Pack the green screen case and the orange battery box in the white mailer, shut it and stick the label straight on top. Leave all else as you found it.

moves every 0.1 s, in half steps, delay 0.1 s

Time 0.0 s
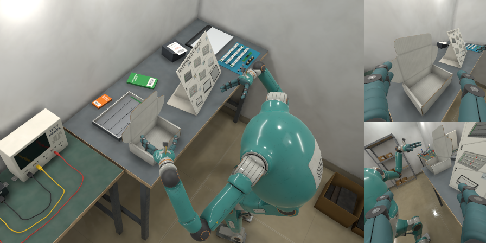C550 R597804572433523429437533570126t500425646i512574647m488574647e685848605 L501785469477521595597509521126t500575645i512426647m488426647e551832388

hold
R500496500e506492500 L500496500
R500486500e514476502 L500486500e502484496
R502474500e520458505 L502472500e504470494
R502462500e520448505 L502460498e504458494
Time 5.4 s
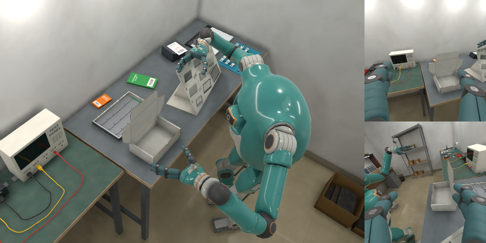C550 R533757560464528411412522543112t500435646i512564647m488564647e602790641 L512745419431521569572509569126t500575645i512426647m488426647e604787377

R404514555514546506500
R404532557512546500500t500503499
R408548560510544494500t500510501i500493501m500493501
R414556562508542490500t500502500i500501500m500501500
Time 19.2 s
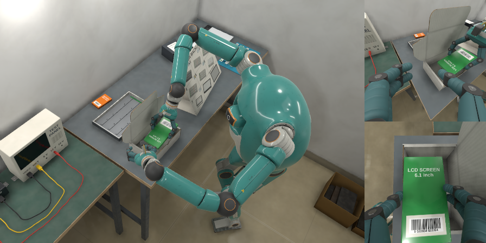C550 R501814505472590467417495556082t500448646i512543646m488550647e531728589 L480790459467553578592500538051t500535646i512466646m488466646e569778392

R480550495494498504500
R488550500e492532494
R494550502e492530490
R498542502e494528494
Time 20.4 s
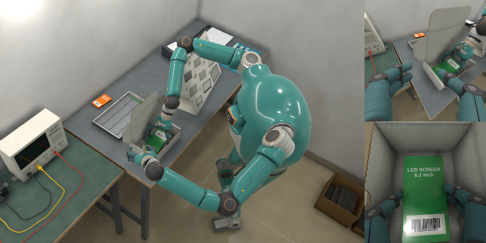C550 R495834504470587462417495556085t500446646i512543646m488551646e527743587 L480790459467553578592500538051t500535646i512466646m488466646e569778392

Rt500493499i500515500m500507500
Ri500517500m500504500
Rt500495499i500517499
Ri500504500
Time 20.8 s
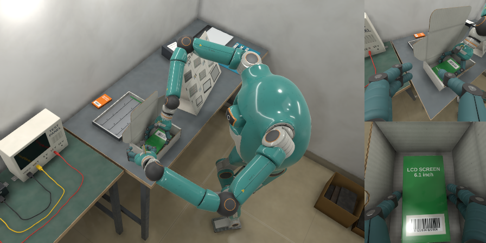C550 R495835505470588462417495556098t500441646i512555646m488556647e527743587 L480790459467553578592500538051t500535646i512466646m488466646e569778392

Ri500499500
Rt500499499
Rt500500499
Ri500499500
hold
Ri500499500
Rt500500501
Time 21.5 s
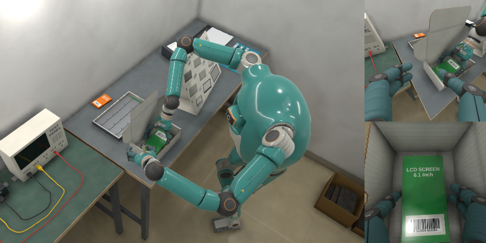C550 R495835504470588462417496556099t500440645i512557646m488556647e527743587 L480790459467553578592500538051t500535646i512466646m488466646e569778392

R500498500
R500486500
R500472500t500502500
R502456502
R506444504t500502500e510456510
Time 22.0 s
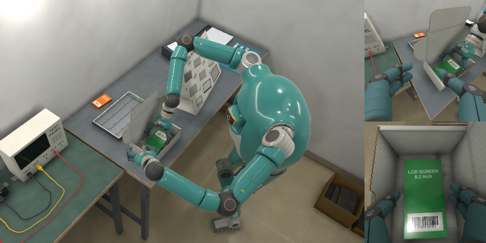C550 R495830504470587462417496556098t500441646i512556646m488556647e527741587 L480790459467553578592500538051t500535646i512466646m488466646e569778392

R516430508500502500500e515446518
R528422515t500498500i500502500m500502500e521444529
R541414519500510498500e527440533
R551408523502518496500m500502500e533436535
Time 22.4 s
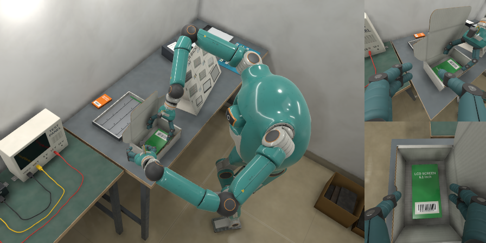C550 R500815507469587462418496557099t500441646i512557646m488557647e531730592 L480790459467553578592500538051t500535646i512466646m488466646e569778392

R555404532502526494500e539434533
R553406543504532492500
R542410557504536492500
R530410569504540492500
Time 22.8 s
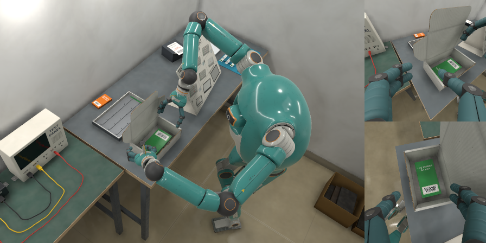C550 R513792517466589472434498575101t500440646i512558646m488558647e542714602 L480790459467553578592500538051t500535646i512466646m488466646e569778393

R512422584504542492500
R491436596504542494500
R473452601504540494500e556492558
R457466605504538496500
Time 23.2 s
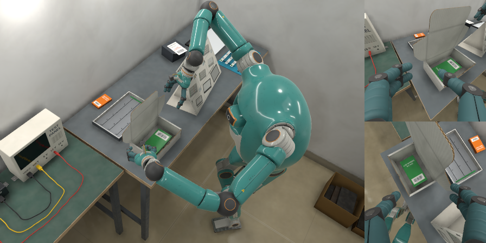C550 R512777537463592484459499591101t500440646i512558646m488558647e555709616 L480790459467553578592500538051t500535646i512466646m488466646e569778392

R447480605504534496500
R439490602504532498500
R435504600502530500500
R431510598502526502500e517516522
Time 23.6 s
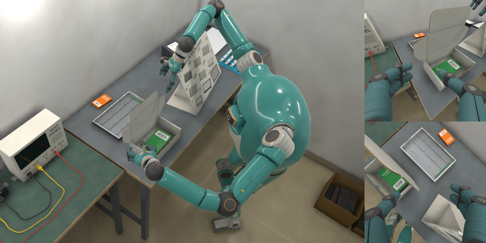C550 R502775557463593494480499598101t500440646i512558646m488558647e561713623 L480790459467553578592500538051t500535646i512466646m488466646e569778392

R429514596502524502500
R429518594502524502500
R429528592500524504500
R428526588500522506500
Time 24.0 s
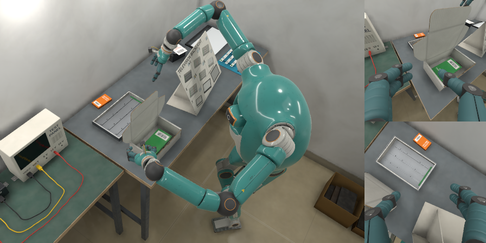C550 R487778578462592501499498600101t500440646i512558646m488558647e563717627 L480790459467553578592500538051t500535646i512466646m488466646e569777393

R434528582500520506500
R442526572498516504500e492508498
R459520553498512504500
R475512529500508504500
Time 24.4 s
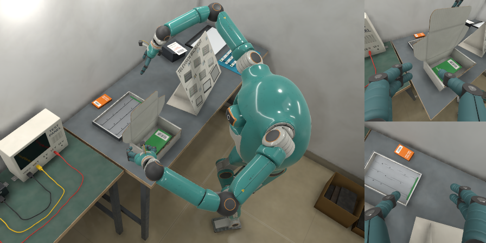C550 R473784596459591505512500599101t500440646i512558646m488558647e562720628 L480790459467553578592500538051t500535646i512466646m488466646e569778393

R490506514
hold
hold
hold
hold
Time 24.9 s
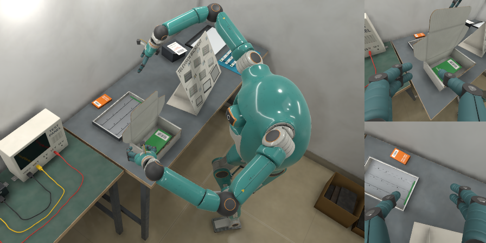C550 R471785598458591506515500599101t500440646i512558646m488558647e561721627 L480790459467553578592500538051t500535646i512466646m488466646e569778392

hold
B503503502
B508509506
B515516510
B521522514
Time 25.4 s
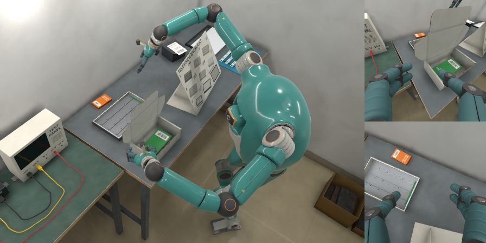C550 R470785596458591506514500599101t500440646i512558646m488558647e559721625 L480790457467553578592500539051t500535646i512466646m488466646e568778390

B525528517
B528531519
B530534521
B532535522
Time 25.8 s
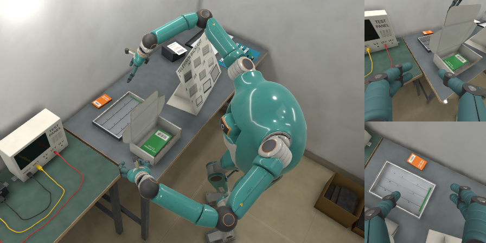C550 R456785575458591504509500600101t500440646i512558646m488558647e544721609 L473790436463553576590500544051t500535646i512466646m488466646e566778375

B532535522
B531534521
B528531520
B525527517
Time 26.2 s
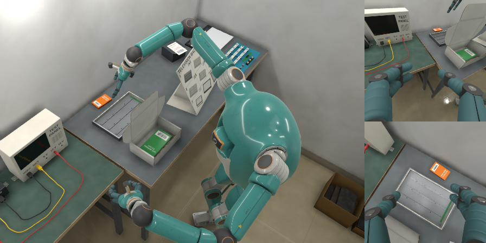C550 R441785547458591501503500600101t500440646i512558646m488558647e526721586 L467790409458553574587500549051t500535646i512466646m488466646e563778354

B521523514
B515517511
B509511507
hold
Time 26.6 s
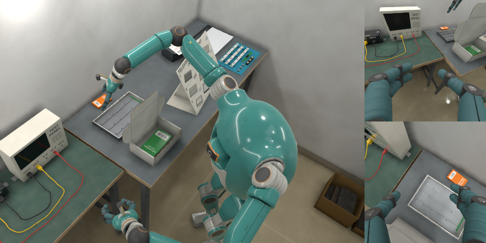C550 R431785526458591500498500600101t500440646i512558646m488558647e515721570 L464790390455553572585500553051t500535646i512466646m488466646e562778340

hold
hold
hold
hold
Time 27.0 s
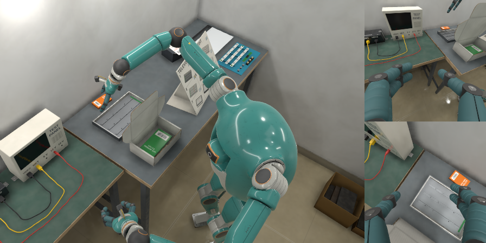C550 R431785525458591499498500600101t500440646i512558646m488558647e515721569 L464790389455553572584500554051t500535646i512466646m488466646e562778339

hold
hold
hold
R498506512500506500500t500493500i500508500m500508500
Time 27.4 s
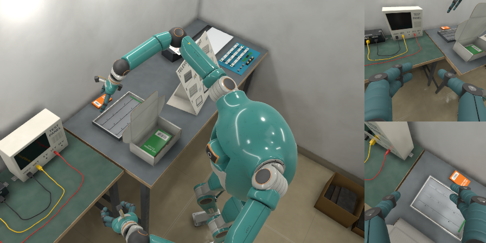C550 R431785525458591499498500600101t500440646i512558646m488558647e514721569 L464790389455553572584500554051t500535646i512466646m488466646e562778339

R493516524500512500500t500492500
R485530548502522500500
R480542569502532500500
R476552585502540500500
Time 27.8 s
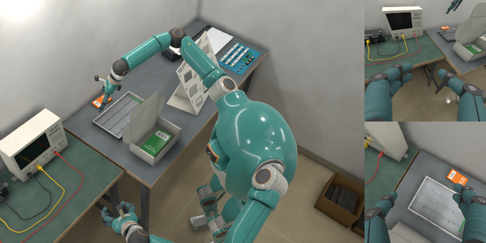C550 R429788531458591503507499600115t500433646i512565647m488565647e514722569 L464790389454553572584500554051t500535646i512466646m488466646e562778339

R471558593502546500500
R471560597504548500500e478518485
R471558595504546500500e475520479
R474552587504542500500e473528479
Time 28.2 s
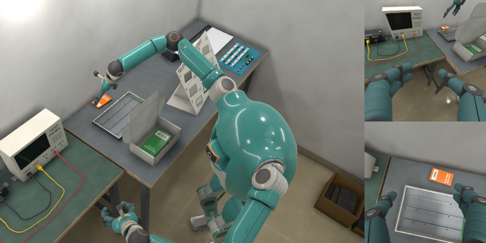C550 R423802554463591520543498590117t500432645i512566647m488566647e510727567 L464790389455553572584500554051t500535646i512466646m488466646e562778339

R476548577502536500500e473532479
R482536556502526500500e479524481
R491520534502516500500
R496506514502508502500
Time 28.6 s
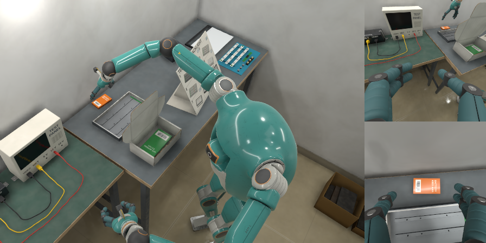C550 R419811568469591528562496578117t500432645i512566647m488566647e505732564 L464790389455553572584500554051t500535646i512466646m488466646e562778339

hold
R500500500500500500500
hold
hold
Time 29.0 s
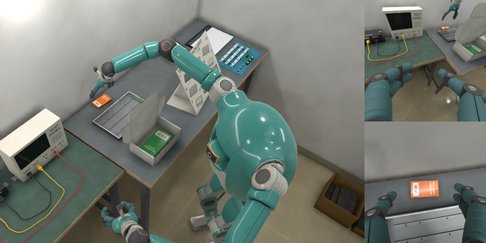C550 R419812570470591530565496576117t500432645i512566647m488566647e505733563 L464790389454553572584500554051t500535646i512466646m488466646e562778339

hold
R498510500
R496524504498500498500
R492546508494500494500
R488560512494500492500
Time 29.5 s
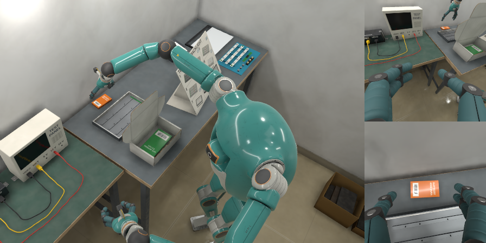C550 R418814570471591529565496576117t500432645i512566647m488566647e504735562 L464790389454553572584500554051t500535646i512466646m488466646e562778339

R492564508496500494500
R494558504496500496500
R498550502
R500544502t500505500i500496500m500496500
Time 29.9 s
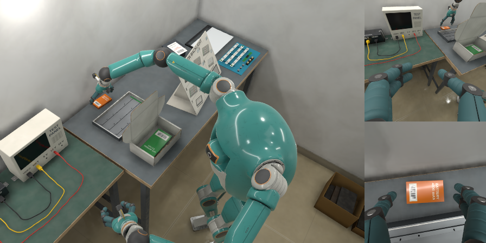C550 R416827572475593526565496576117t500432645i512566647m488566647e499744558 L464790389455553572584500554051t500535646i512466646m488466646e562778339

R500534500t500513500i500488500m500488500
R500524500i500488500
Rt500509500i500488500m500489500
R500502500t500503500i500495500m500502500
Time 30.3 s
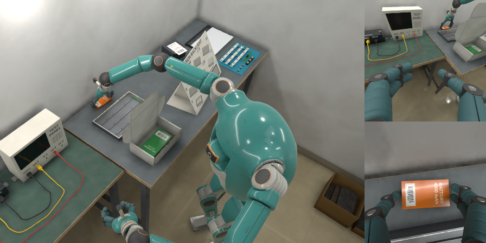C550 R416835572475593526565496576098t500442646i512557647m488557647e498750557 L464790389454553572584500554051t500535646i512466646m488466646e562778339

Rt500495500i500499500m500498500
Rt500501502i500498501m500494501
Rt500506502i500493501m500490501
Rt500510502i500491501m500489501
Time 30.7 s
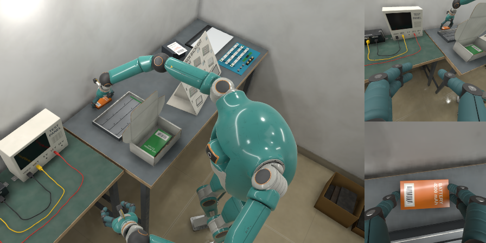C550 R416835572475593526565496576096t500441646i512552647m488556647e498750557 L464790389454553572584500554051t500535646i512466646m488466646e562778339

Rt500512500i500489500m500486500
Rt500512500
Rt500513500m500485500
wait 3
R500488498 L502500496500494500500
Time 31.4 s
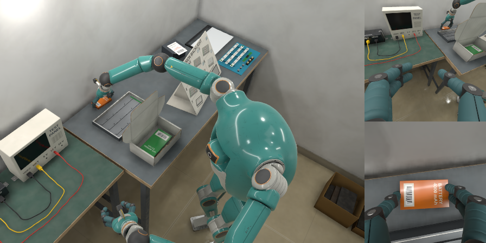C550 R416835572475593526565496576091t500443646i512547647m488554647e498750557 L464790389455553572584500554051t500535646i512466646m488466646e562778339

R500474498e504478502 L508500490500486500500
R500452502e506466506 L514500484500476500500
R500434500e510460510 L516500482500470500500
R502424498500500500500e514456514 L517502480500468500500
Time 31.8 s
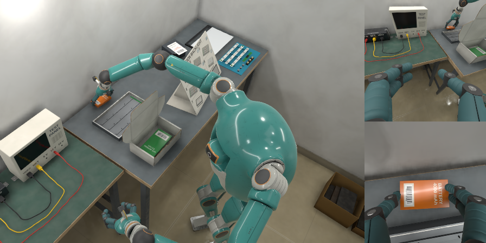C550 R416829572475593526565496576091t500443646i512547647m488554647e499745557 L465790387447553567579500562051t500535646i512466646m488466646e567777336

R500414488500498502500 L517498480500468500500
R507420464500490502500 L519502481500468500500
R512424436500482504500 L517500480500468500500
R514428424498480504500 L517500480500470500500
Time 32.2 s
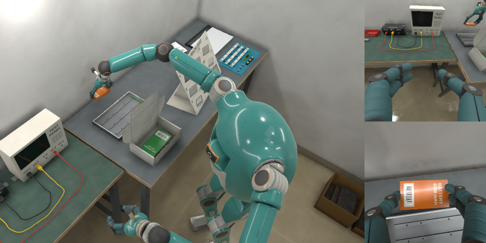C550 R417812568473593525562497578091t500443646i512547647m488554647e503735561 L468790383433553552561500579051t500535646i512466646m488466646e577775330

R516430422498480504500 L517498480500470500500
R514430422500480504500e518460504 L517500480500468498500
R514430420500480504500e510462496 L517498480500468500500
R514432420500480502500 L512500484500474500500
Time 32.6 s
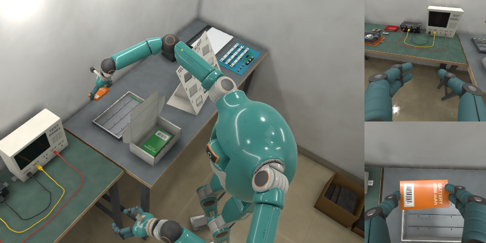C550 R420797551466592520549500587091t500443646i512547647m488554647e508726564 L472790378423553535542500591051t500535646i512466646m488466646e584772327

R514432422500478502500 L508500488500482500500
R514432420498478502500 L504500494500490500500
R514432420498478500500
R512432420500478500500
